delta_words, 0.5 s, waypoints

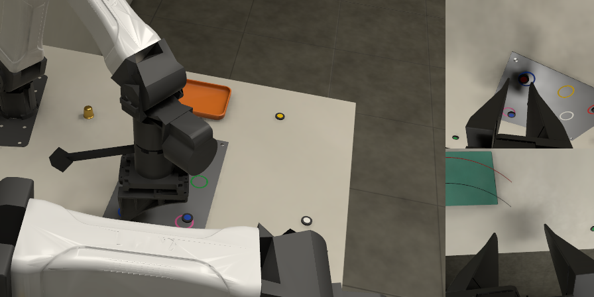R 37 677 308, -5 100 6, 1 -6 100, 75. L -87 777 658, 2 100 -2, -2 2 100, 33. Camera 804, 6 70 72, 100 -8 0

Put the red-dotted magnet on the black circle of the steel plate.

L left 1 down 6 away 5 tipaway 1 tipleft 1
